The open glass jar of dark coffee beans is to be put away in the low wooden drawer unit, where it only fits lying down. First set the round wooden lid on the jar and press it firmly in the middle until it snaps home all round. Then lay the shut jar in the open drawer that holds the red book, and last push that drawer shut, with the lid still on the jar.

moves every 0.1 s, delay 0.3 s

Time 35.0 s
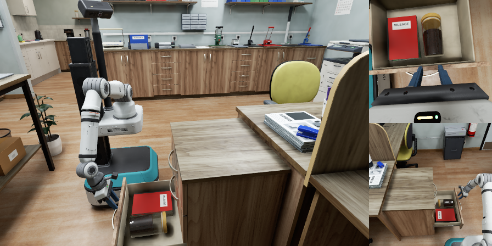C525 R414694438542591506514500401034e392566492

R494529506503500481500
R503537505503500481500
R509541503503500482500
R510537502502501485500
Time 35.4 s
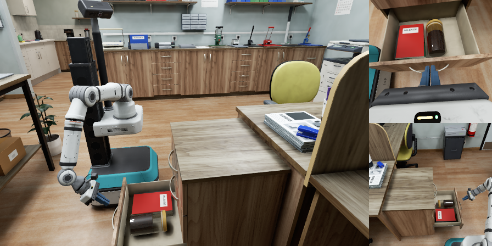C525 R404698443564576510515500401000e377577491

R509528501501501489500
R505514500500500494500
R502506500
R500500500500500500500
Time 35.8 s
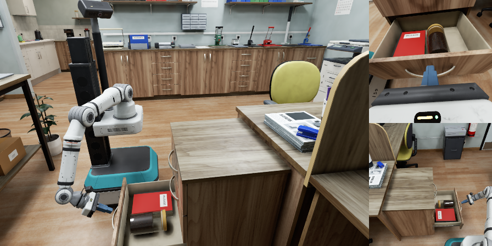C525 R406713445581557513515500401000e372603490

hold
hold
R506500500
R512500501
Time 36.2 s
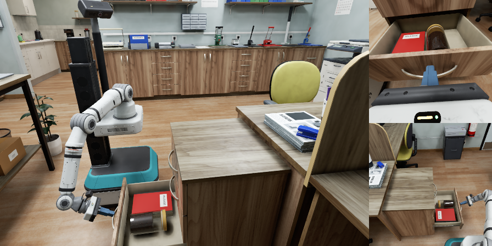C525 R407717445584553513515500401000e372610490

R514500502
R511500502
R508500501
R509500501
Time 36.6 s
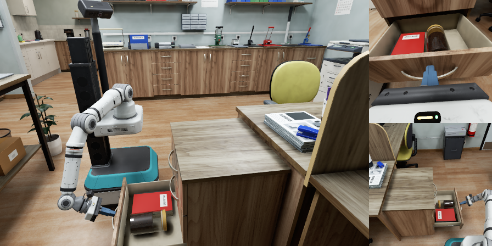C525 R410717445584553513515500401000e373609490

R510500501
R513500502
R521500503
R531500505
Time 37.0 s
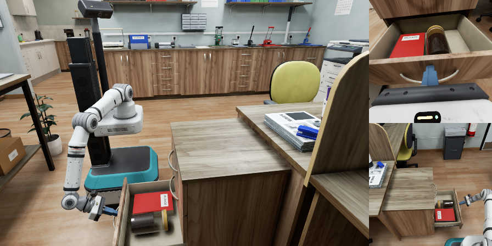C525 R413717446584553513515500401000e375608489

R543500506
R550499508
R554499508
R554499508
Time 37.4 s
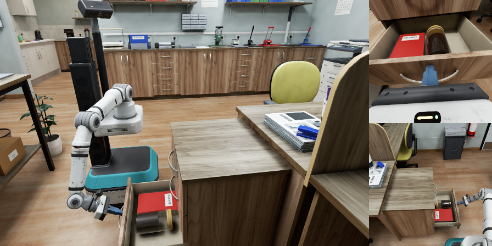C525 R420717447584553512515500401000e379607488

R554500508
R553500508
R553500509
R552500508
